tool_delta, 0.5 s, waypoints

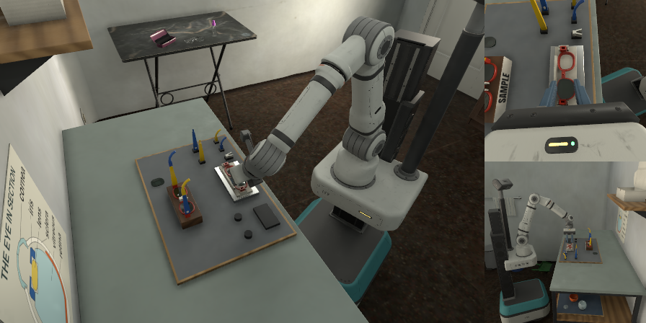R -5 681 688, -30 80 51, 86 0 50, 33. Base. Camera 741, 0 67 74, 100 0 0

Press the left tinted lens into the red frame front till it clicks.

R498501504500501500497
